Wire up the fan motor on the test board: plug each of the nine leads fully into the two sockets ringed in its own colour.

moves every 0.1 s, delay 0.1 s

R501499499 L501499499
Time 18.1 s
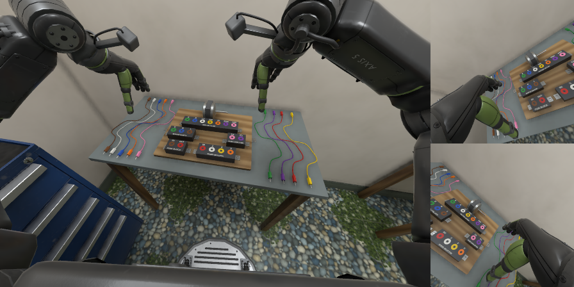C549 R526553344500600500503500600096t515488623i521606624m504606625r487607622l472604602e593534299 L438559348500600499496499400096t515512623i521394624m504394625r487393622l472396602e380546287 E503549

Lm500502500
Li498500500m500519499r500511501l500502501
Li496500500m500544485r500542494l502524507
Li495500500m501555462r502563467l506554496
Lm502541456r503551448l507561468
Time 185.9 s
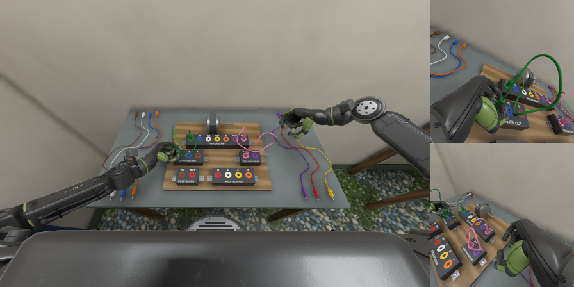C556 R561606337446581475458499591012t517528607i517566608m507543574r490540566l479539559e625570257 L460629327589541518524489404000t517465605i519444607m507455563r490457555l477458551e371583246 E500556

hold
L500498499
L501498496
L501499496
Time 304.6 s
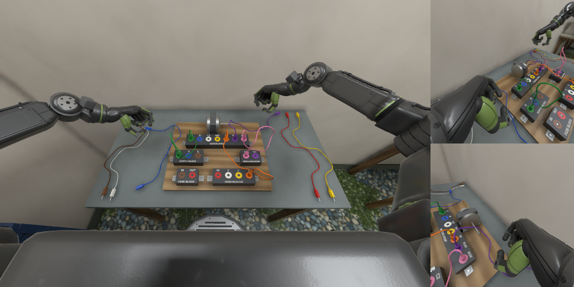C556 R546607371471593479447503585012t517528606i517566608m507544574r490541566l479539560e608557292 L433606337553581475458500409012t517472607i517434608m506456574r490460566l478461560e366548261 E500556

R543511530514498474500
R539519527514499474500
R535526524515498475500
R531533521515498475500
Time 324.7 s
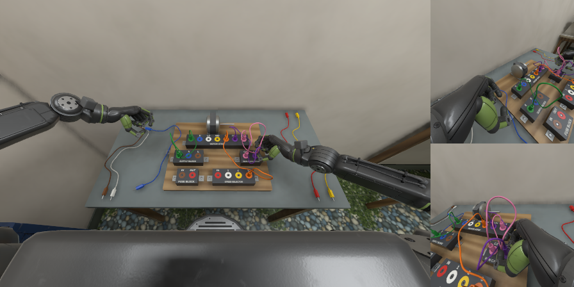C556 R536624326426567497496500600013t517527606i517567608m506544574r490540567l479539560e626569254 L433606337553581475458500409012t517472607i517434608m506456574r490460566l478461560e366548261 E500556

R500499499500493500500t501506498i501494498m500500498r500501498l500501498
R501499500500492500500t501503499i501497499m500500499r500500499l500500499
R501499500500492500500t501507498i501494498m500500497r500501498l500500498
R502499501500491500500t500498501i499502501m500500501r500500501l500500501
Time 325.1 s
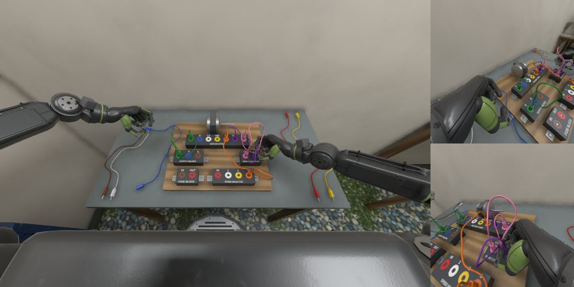C556 R536625326426567489486500599007t518531605i518563606m506543573r490540565l479539558e626565257 L433606337553581475458500409012t517472607i517434608m506456574r490460566l478461560e366548261 E500556

R501499500500490500500
R500498499500486500500
R499498499500483500500t500498501i500501501
R499497500500482501500
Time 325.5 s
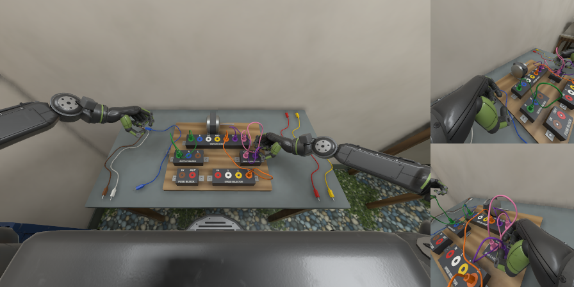C556 R537624326430567476468501595009t517530606i518565607m506543574r490540566l478539559e625566260 L433606337553581475458500409012t517472607i517434608m506456574r490460566l478461560e366548261 E500556

R500497500501484500500
R500498499501487500500
R500498499500491500500
hold
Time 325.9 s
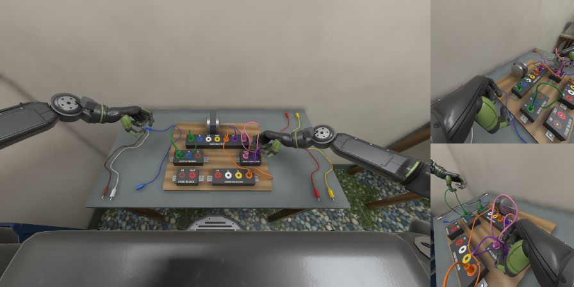C556 R537624325436567462449500586010t518529606i518565608m506543574r490540566l478539559e623571264 L433606337553581475458500409012t517472607i517434608m506456574r490460566l478461560e366548261 E500556

R501499499500499500500
hold
hold
R500499499t500502500i500497500
Rt500505500i500495500
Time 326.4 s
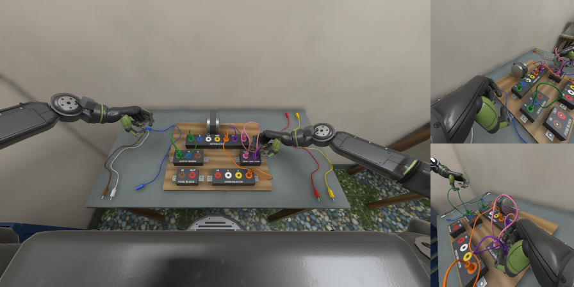C556 R537624325437567460447500585010t518529606i518565608m506543574r490540566l478539559e622571265 L433606337553581475458500409012t517472607i517434608m506456574r490460566l478461560e366548261 E500556

Ri500495500
Ri501495500
Rt500502500i501495500
Ri501495500
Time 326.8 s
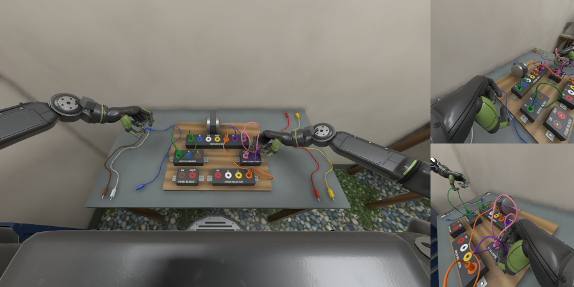C556 R537624325437567460447500585002t518534606i518559608m506543574r490540566l478539559e622571265 L433606337553581475458500409012t517472607i517434608m506456574r490460566l478461560e366548261 E500556

Rt500497500i500495500
Ri500495499
Ri501495499
Ri501495499
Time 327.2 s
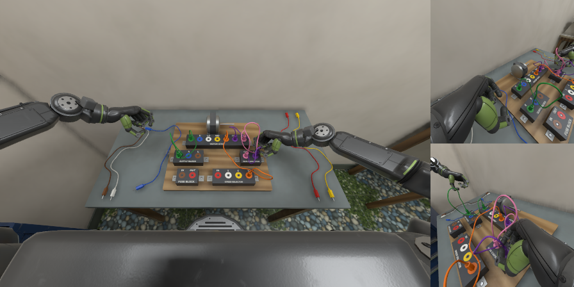C556 R537624325437567460447500585001t517532606i519553608m506543574r490540566l478539559e622571265 L433606337553581475458500409012t517472607i517434608m506456574r490460566l478461560e366548261 E500556

Ri501495499
Rt500503499i500497498
Rt501513495i502490493m500500498r500500498l501500498
R500499498t500505500i500498499m500500501r499500500l501500500
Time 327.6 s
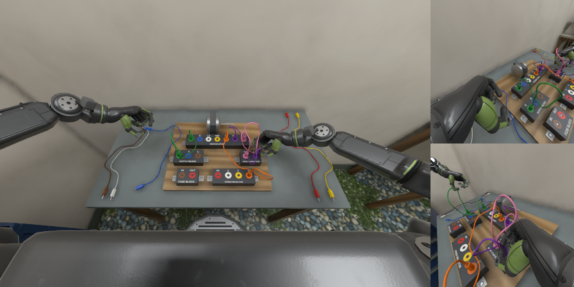C556 R537624325437567460447500585000t517533606i519549608m506543574r490540566l478539559e622571265 L433606337553581475458500409012t517472607i517434608m506456574r490460566l478461560e366548261 E500556

Rt500501501i500499500m500500501
R501500499t501509496i502491494m500500499r500500499l500499500
R501502500t502515491i504485488m500500497r501500497l500500497
R500503499t501512493i503487490m500500497
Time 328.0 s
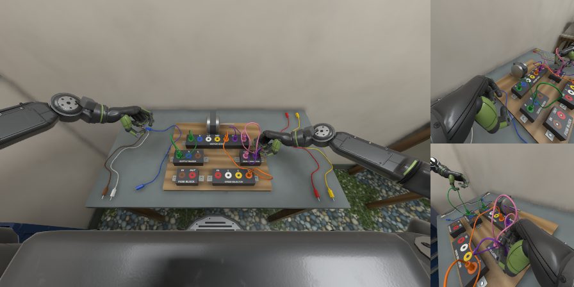C556 R537624325437567460447500585000t518536606i519549608m506543573r490540565l479539559e622571265 L433606337553581475458500409012t517472607i517434608m506456574r490460566l478461560e366548261 E500556

R500505499t501515492i503485489m500500497r500500497l501501497
R501506499t502516491i504485488m500500497r500500497l501501498
R501508498t501513493i503487491m500500497l501501498
R501509498t500510496i502490494m500500497r500500497l500500498
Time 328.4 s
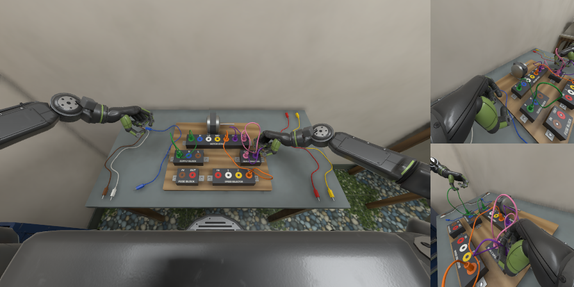C556 R537624326437567460447500585000t519537604i520547605m506543569r490540561l479540555e622572265 L433606337553581475458500409012t517472607i517434608m506456574r490460566l478461560e366549262 E500556

R502511498t500507498i501493496m500501498r499501498l500500499
R502512498t500504499i501496498m500501500r499501500
R502514498t499502500i500497499m500500502r500501502l500500502
R502515497m500500503
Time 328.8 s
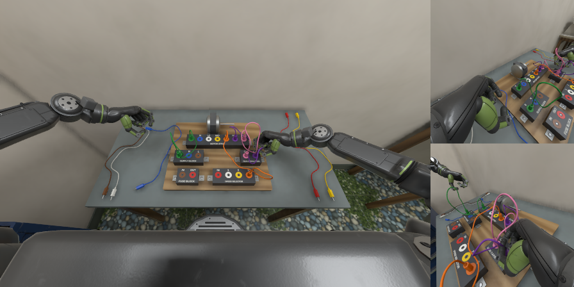C556 R537625327437567461447499585000t519536604i520547605m506544567r490541560l479540554e622573266 L433606337553581475458500409012t517472607i517434608m506456574r490460566l478461560e366549262 E500556

R503516497
R503516497m500500502r500500502l500499502
R504515497
R504517497
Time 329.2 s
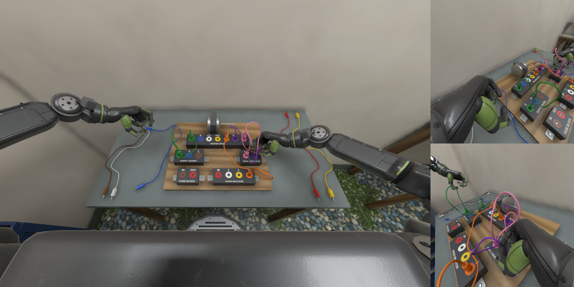C556 R536626327437567461447499585000t519536604i520547604m507544570r490541562l478540556e622574266 L433606337553581475458500409012t517472607i517434608m506456574r490460566l478461560e367549262 E500556

R502500501500500500500
hold
hold
hold
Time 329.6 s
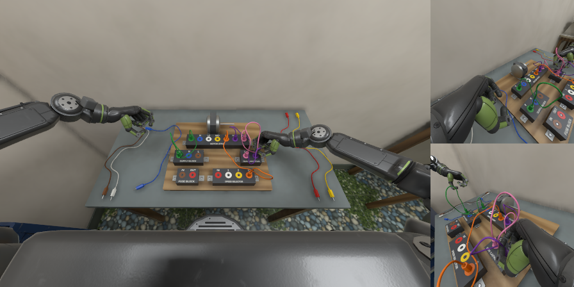C556 R536626326437567461447499585000t518536605i520547606m507543570r490541563l478539557e621573265 L433606337553581475458500409012t517472607i517434608m506456574r490460566l478461560e366548262 E500556

hold
hold
R500499499
hold
hold
